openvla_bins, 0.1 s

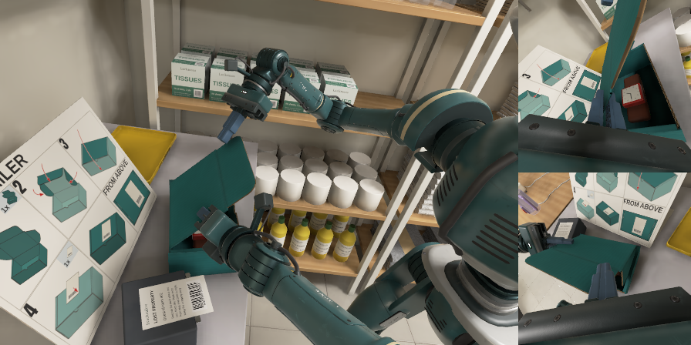R -79 -82 734, -53 84 -9, -70 -38 61, 0. L -104 85 634, -54 -26 80, 55 61 57, 6. Base. Camera 590, 13 -81 -58

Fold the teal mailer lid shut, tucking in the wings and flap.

135 138 114 130 126 127 0 128 129 129 128 126 131 0 128 128 128
